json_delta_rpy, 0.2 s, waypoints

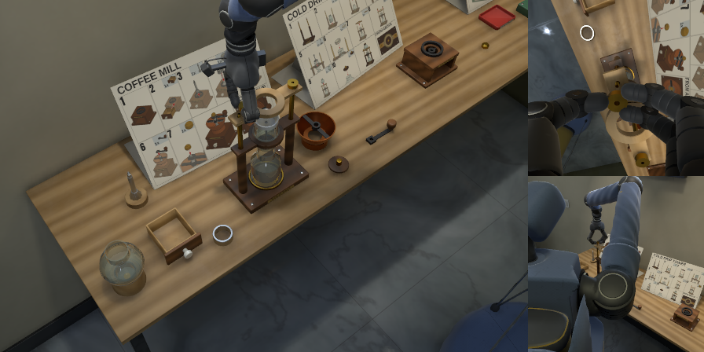R 959 -74 1114, -1 1 -100, 50 -87 -1, 13, tips 0 -20 158, 15 15 159, -15 15 160. Base. Camera 707 772 2059, 14 -58 -81, -97 -24 0

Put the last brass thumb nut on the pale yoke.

{"arm": {"position": {"x": 9.9, "y": 6.2, "z": -6.1}, "rotation": {"roll": -0.2, "pitch": 1.4, "yaw": 0.0}, "grip": 0.00, "thumb": {"thumb_x": 0.0, "thumb_y": 4.7, "thumb_z": -2.2}, "index": {"index_x": 0.0, "index_y": -2.8, "index_z": -1.2}, "middle": {"middle_x": 0.0, "middle_y": -6.1, "middle_z": -2.9}}, "base": {"forward": -0.3, "left": 0.3, "turn_left": 0.1}}
